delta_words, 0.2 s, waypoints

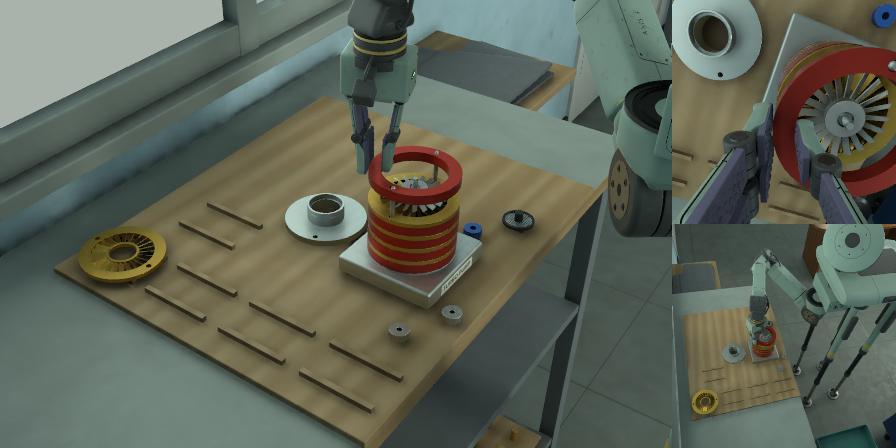R 49 602 980, 0 100 0, 96 0 -28, 15. Base. Camera 780, 0 59 81, 100 1 0

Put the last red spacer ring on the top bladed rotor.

R down 2 tipaway 0 close 15
